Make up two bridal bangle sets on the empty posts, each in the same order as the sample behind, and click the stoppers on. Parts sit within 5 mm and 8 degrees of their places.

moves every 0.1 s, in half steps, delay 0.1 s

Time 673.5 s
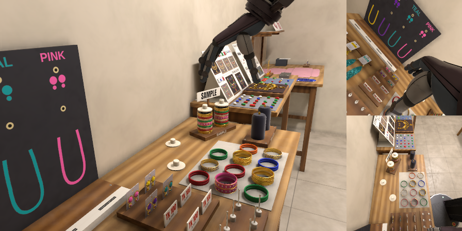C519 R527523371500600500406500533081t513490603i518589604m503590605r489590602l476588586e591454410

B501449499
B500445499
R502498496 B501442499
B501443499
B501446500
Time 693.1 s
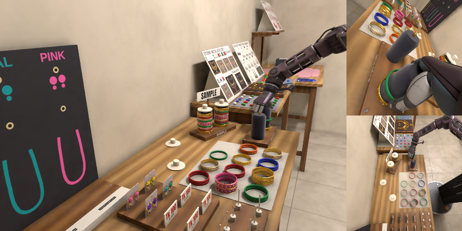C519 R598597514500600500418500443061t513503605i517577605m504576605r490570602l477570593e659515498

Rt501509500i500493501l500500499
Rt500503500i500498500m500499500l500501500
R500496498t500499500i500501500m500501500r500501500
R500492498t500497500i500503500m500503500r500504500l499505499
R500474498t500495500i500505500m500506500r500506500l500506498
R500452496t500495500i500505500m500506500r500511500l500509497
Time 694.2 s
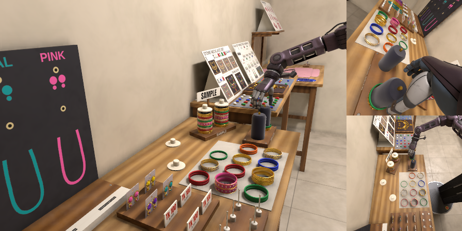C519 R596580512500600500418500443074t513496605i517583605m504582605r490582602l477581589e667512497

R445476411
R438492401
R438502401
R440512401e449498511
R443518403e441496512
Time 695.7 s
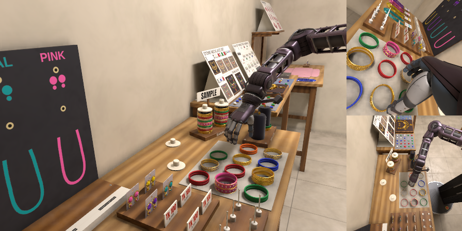C519 R555591445501600500418501442074t513496605i518582605m504582605r490582602l477583588e621518495

R459538432e438538462
R471526450
R485514473
hold
R500500498
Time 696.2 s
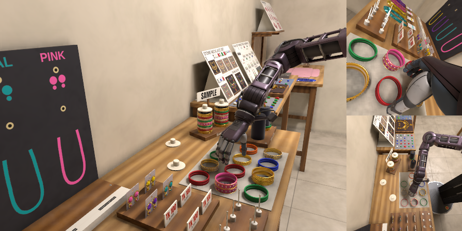C519 R546599430500600500418500442074t513496605i518582605m504582605r490582602l477583588e607526487

R500500500
hold
R500512500
R502534500
R502550500
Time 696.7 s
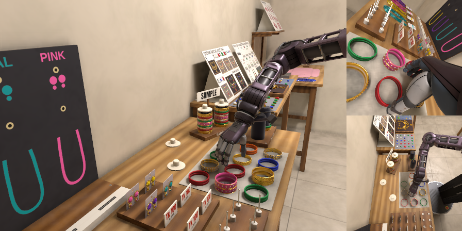C519 R546601430500600500418500443074t513496605i518582605m504582605r490582602l477583588e607527486

R502550500
R500536498
R500518498
hold
hold
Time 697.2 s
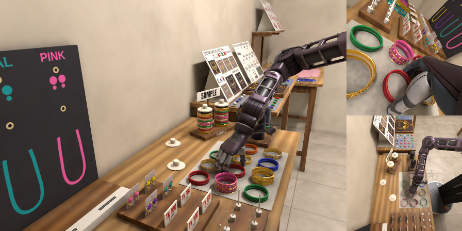C519 R546610431500600500418500443074t513496605i518582605m504582605r490582602l477583588e607533484

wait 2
Rt500505500i500494500m500495500r500496500l500498501
Rl500493503
Ri500494500r500496500
Rt500504500i500496500m500495500r500496500l500497501
Rt500502500m500499500r500493500l500495501
Rt500507501i500495501m500499500
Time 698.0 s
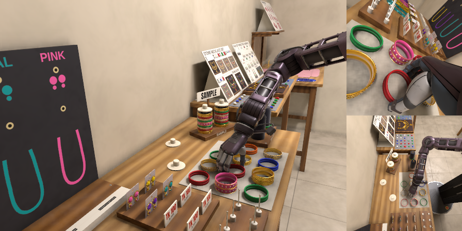C519 R546610431500600500418500443064t513500605i518577605m504577605r490578602l477577591e607533484

Rt500512501i499493501m500499500
Rt500513501
R502496498i499491500m500498500r500499500
R502478502t501511500r500499500
R507456507
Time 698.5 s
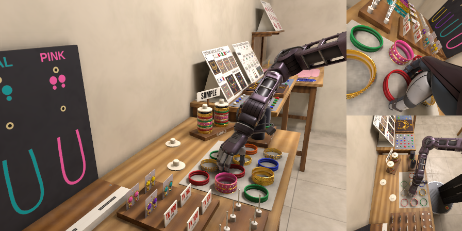C519 R546610431500600500418500443061t513503605i518577605m503576605r490572602l476573592e607533484

R519436528i500491500
R533428549
R544428566
R551436575e574434543
R554442581e584438538
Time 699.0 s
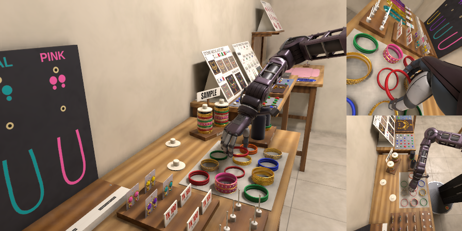C519 R551595440500600500418500443061t513503605i518576605m503576605r490571602l476573592e616522492

R554448585e589446532
R556452585
R556456587
R557460589
R557464591
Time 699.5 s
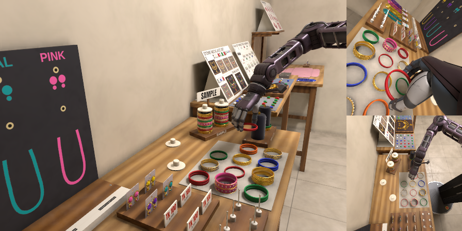C519 R565583461499600500418500443061t513503605i518576605m503576605r490571602l476573592e638511499

R559468593
R559470593
R559476595
R559482593
R559488595
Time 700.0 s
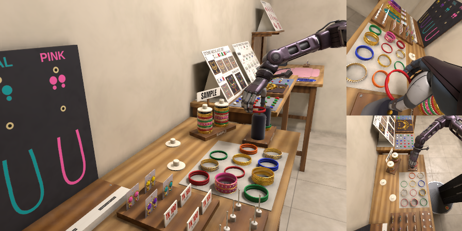C519 R579575484499600500418500442061t513503605i518576605m503576605r490571602l476573592e660511499

R559494595
R557504593
R554514587
R545520570
R533520551
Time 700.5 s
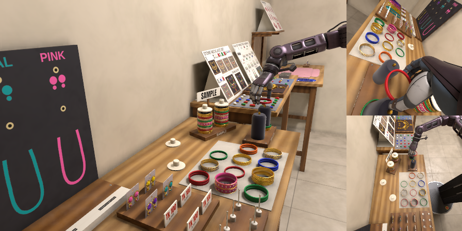C519 R594574507500600500418499443061t513503605i518576605m503576605r490571602l476573592e669511497

R517512527
hold
hold
hold
R498518498
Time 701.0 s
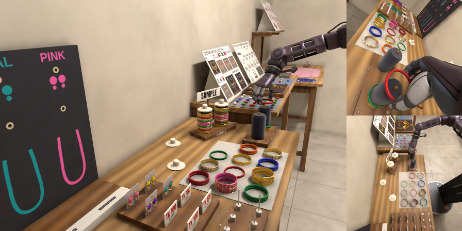C519 R598577514500600500418500443061t513503605i518576605m503576605r490571602l476573592e668512497

R498536498
R500552498
R498556498
R500558498
R500556498
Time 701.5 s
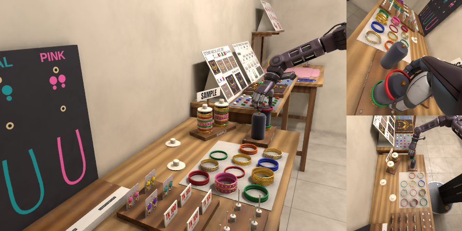C519 R598586514500600500418500442061t513503605i518576605m503576605r490571602l476573592e665513498

R500548498
R500536498
R500520498
hold
hold
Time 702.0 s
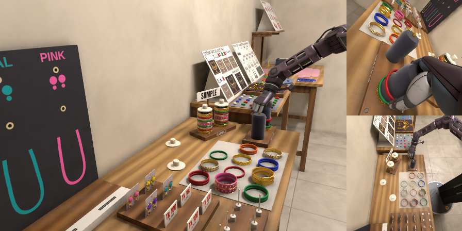C519 R598597514500600500418500443061t513503605i518576605m503576605r490571602l476573592e659515498

hold
R500498498t501505500i500495500m500499500
R500496498t500499500i500499500m500499500
Rt500498500i500502500m500502500r500502500
R500492496t500496500i500504500m500505500r500505500l500502500
R500476496i500505500r500505500l500503500
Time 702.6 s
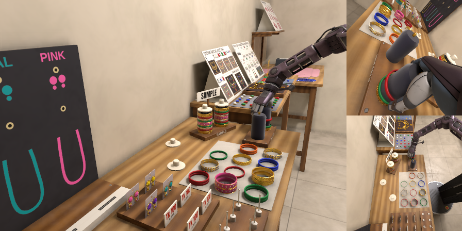C519 R598597514500600500418500443063t513500605i518577605m503576605r490571602l476573592e659515498

R500454498i500505500m500505500r500506500l500504499
R500430496i500503500r500508500l500508497
R499416490t500499500i500501500
R495420470
R489438447
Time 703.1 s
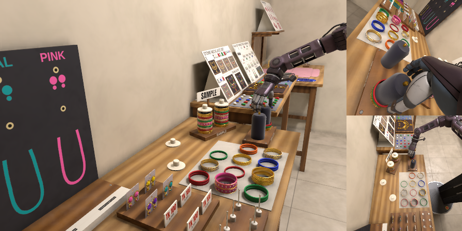C519 R598584514500600500418500443073t513497605i518583605m503582605r490582603l476580590e666512497

R484462419
R480482399
R480502391
R480516391
R480528393
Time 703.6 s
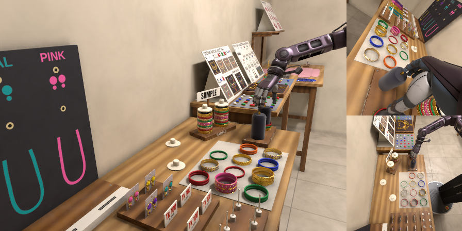C519 R594576494500600501418501443073t513497605i518583605m503582605r490583602l476583589e673511495

R480538395
R480548399
R483556405
R484564415e437514514
R485566425e429518511
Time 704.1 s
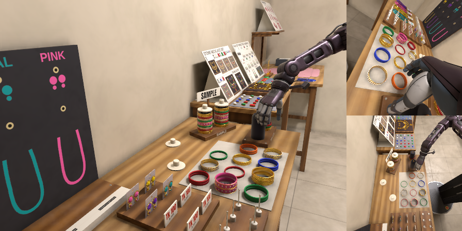C519 R590586470500600501418501443073t513497605i518583605m503582605r490583602l476583589e665513497

R489558443e440518508
R494548458
R498526478
R499510490
hold
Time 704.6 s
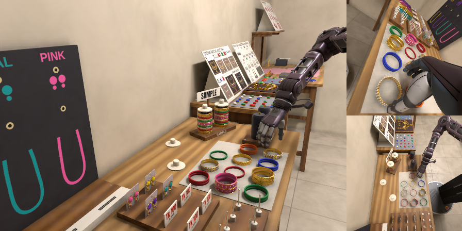C519 R587599457500600500418500442073t513497605i518583605m503582605r490583602l476583589e652517499

hold
R500524500
R500546502
R500554500
R500546500
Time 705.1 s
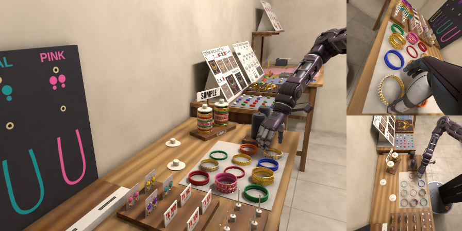C519 R587603457500600500418500442073t513497605i518583605m503582605r490583602l476583589e650519499

R502528498
hold
hold
hold
Rt500504500i500494500m500495500r500496500l501496502
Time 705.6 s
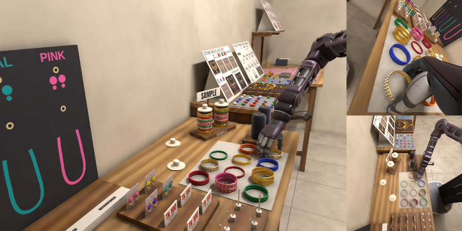C519 R588610457500600500418500443073t513497605i518583605m503582605r490583602l476583589e648522499

hold
Rt500504500i500494500r500496500
Rt499504500i500496500m500495500r500496500l500496502
Rt499504500i500499500r500496500
Ri499497501m500500499r500493500l500495501
Rt501509501i499494501m500500499
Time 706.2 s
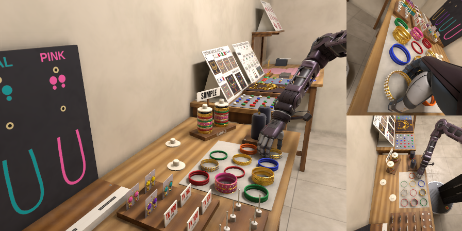C519 R588610457500600500418500443063t513501605i518577605m503576606r490577602l477577591e648522499

Rt501512501i499492501m500498500
R500488498
R500464500t501511500i500492500m500497500l500499500
R501436506
R501410514
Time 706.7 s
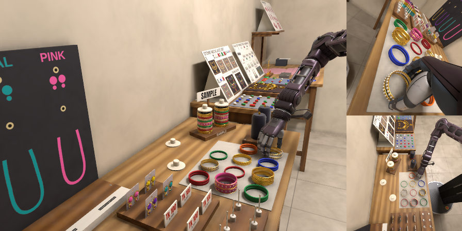C519 R588607458500600500418500443061t513503605i518577606m503576605r490572602l477573592e649521499

R504400526
R508398543
R512408563
R516422579
R517438593
